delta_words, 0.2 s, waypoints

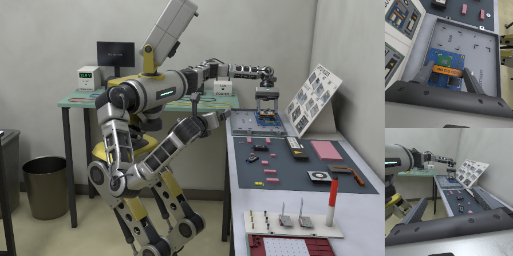R 73 406 1309, 38 8 92, 87 -36 -32, 110. L 372 555 1901, -3 76 -65, -100 0 5, 70. Base. Camera 1415, 1 32 95, 100 -2 0

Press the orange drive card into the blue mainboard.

R right 0 L right 6 down 2 away 36 tipnear 1 close 4 B500500500
